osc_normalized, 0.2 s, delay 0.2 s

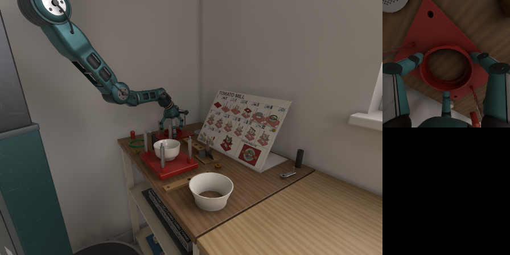R 614 -72 25, 5 -2 -100, -94 34 -5, 103, tips 0 -59 153, 52 30 153, -53 31 152. Base. Camera -310 -681 420, 84 44 -32, 46 -89 -1

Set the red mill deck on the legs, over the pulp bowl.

[0.001, 0.001, 0.037, 0.000, 0.000, 0.000, -0.18, 0.000, 0.000, 0.000, 0.000, 0.000, 0.000, 0.000, 0.000, 0.000, 0.000, 0.000, 0.000]
